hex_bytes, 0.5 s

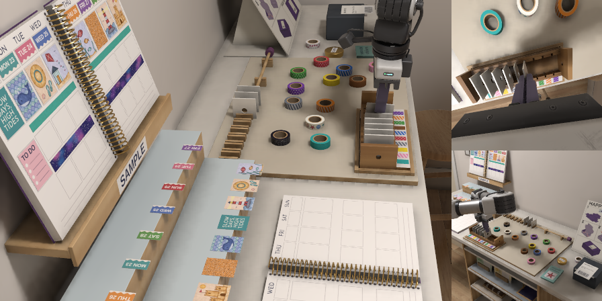R 275 559 1017, -4 99 11, 21 -10 97, 2. Camera 647, -4 53 84, 100 8 0

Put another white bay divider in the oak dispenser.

82583182689F784830FEE
